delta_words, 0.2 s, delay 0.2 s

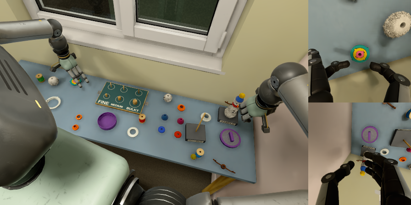R 419 618 392, 28 93 26, -96 28 4, 25, tips 0 -22 145, 23 20 147, 0 20 147, -23 20 147. L -419 819 746, 1 100 1, -76 0 65, 44, tips 0 32 129, 23 -99 132, 0 -30 131, -23 -98 133. Camera 874, 4 82 57, 100 -5 0

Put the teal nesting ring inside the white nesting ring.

R right 0 open 1t500499500i500500500m500500500r500500500 L up 10 tipaway 0 open 1t500501500i500496496m500500500r500496496
